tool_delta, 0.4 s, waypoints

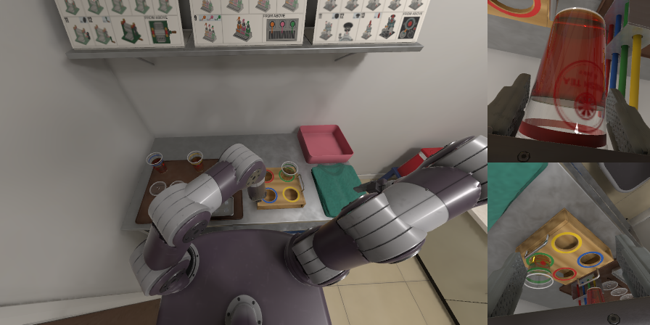R 455 621 265, -32 93 17, -49 -1 -87, 94. L 36 721 457, -7 62 78, -100 1 -9, 78. Base. Camera 929, 0 81 59, 100 0 0

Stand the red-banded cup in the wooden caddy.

R500500500500500500500 L477403543503499502495 B500500500
